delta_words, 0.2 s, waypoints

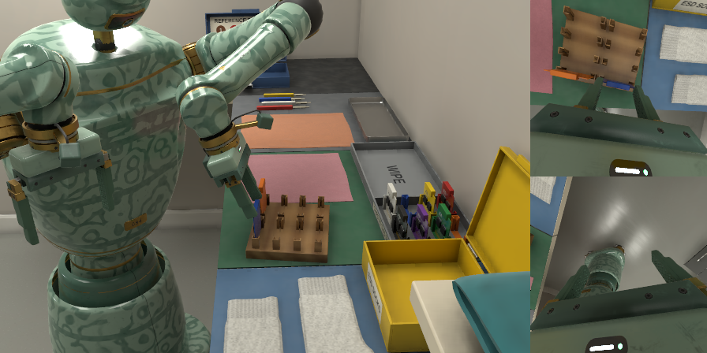R -290 410 675, 0 100 0, -69 0 -72, 110. L -33 500 866, 39 92 -4, -12 1 -99, 54. Base. Camera 595, -1 46 89, 100 2 0

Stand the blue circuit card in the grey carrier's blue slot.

R right 0 L down 2 tipaway 0 B500500500
